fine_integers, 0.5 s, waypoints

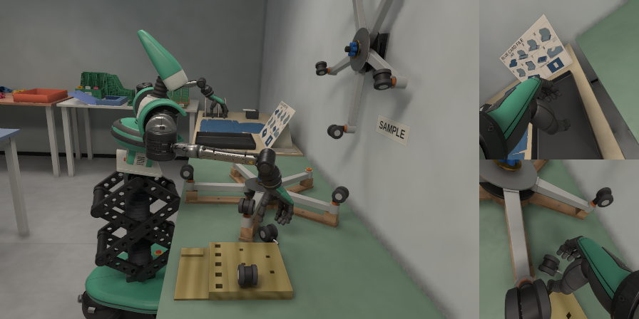R 351 -652 81, -23 1 -97, 95 23 -23, 59, tips 14 10 124, 21 84 125, 4 83 126, -13 84 122, -28 86 110. L 479 400 206, 0 -1 -100, -100 9 0, 54, tips 15 -12 124, 21 -82 125, 4 -82 126, -12 -82 121, -27 -84 110. Base. Camera -95 -1515 590, 34 89 -31, 94 -34 6
35058,-65192,8058,-18217,-23095,2035,5870,1449,965,12420,2099,8365,12518,378,8307,12556,-1265,8367,12187,-2772,8562,10953,47899,39988,20644,21098,-23206,72,5411,1470,-1241,12396,2126,-8150,12520,437,-8155,12553,-1230,-8199,12139,-2728,-8362,10956,0,0,0

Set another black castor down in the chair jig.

35236,-64677,3183,-17585,-23293,1392,5860,1458,973,12422,2170,8358,12546,386,8269,12562,-1262,8374,12184,-2764,8573,10951,47904,39983,20637,21096,-23206,68,5483,1505,-1214,12392,2135,-8213,12532,460,-8211,12533,-1238,-8217,12138,-2717,-8360,10957,1,4,3
